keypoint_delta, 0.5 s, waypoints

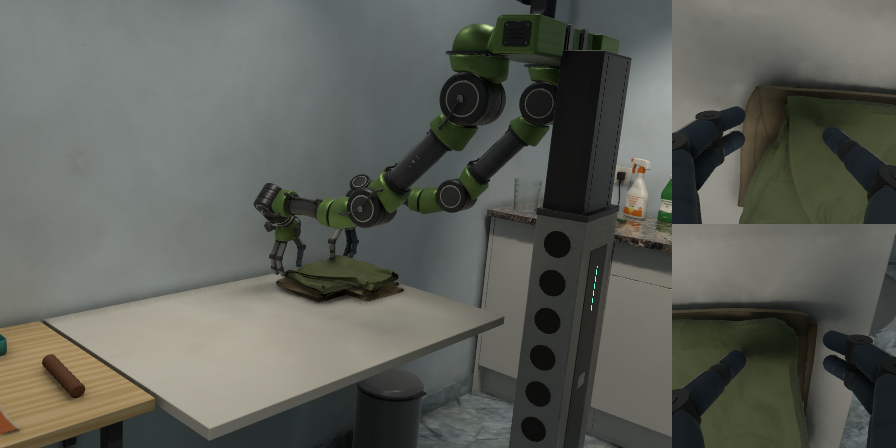R 50 538 2161, -8 99 -10, 61 13 78, 66, tips 0 -42 146, 12 41 147, -12 42 146. L -107 537 1974, 8 99 10, 61 -13 78, 67, tips 0 42 146, 12 -41 147, -12 -41 147. Base. Camera 605, 1 20 98, 100 -6 0

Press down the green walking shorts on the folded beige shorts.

R500490499488497486513501518t500487500i500513500m500512500 L500490499511499518486503485t500513500i500487500m500487500 B500500500
